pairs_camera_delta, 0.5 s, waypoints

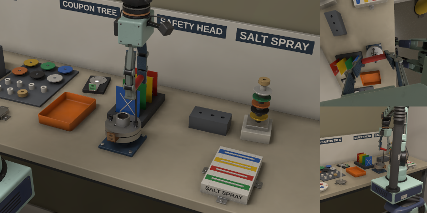R -60 -56 1217, -3 86 52, -28 49 -83, 78. Base. Camera 775, 3 -86 -52

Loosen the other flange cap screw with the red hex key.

position x=+42 y=-41 z=-2 rotation rx=-0.6 ry=+21.7 rz=+12.7 grip=-10 | base forward=+0 left=+0 turn_left=+0.0
